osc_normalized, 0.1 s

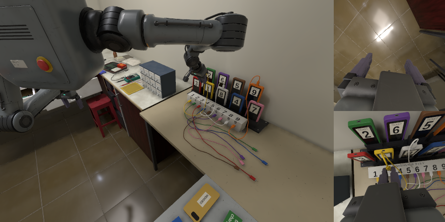R 433 -543 216, 43 -37 -82, -61 -79 4, 11. L 247 305 85, 0 0 -100, 0 -100 0, 94. Base. Camera -455 -502 672, 76 18 -62, 19 -98 -5

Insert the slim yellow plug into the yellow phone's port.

[0.092, -0.048, -0.016, -0.030, -0.058, -0.021, 1.00, 0.000, 0.000, 0.000, 0.000, 0.000, 0.000, -1.00, 0.000, 0.000, 0.000]
